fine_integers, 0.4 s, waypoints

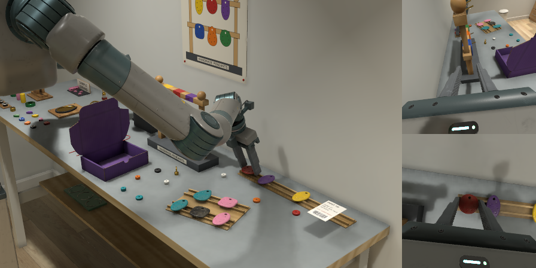R 682 -216 31, 37 3 -93, 10 -99 0, 54. L 565 231 127, 10 -86 -50, -99 -12 0, 42. Base. Camera -295 -1435 826, 50 77 -40, 83 -55 -2
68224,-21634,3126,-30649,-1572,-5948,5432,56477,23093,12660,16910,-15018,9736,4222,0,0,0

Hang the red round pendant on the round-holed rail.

60794,-16667,12187,-28869,-1614,-11484,4756,56461,23101,12663,16912,-15018,9734,4222,14,-11,0
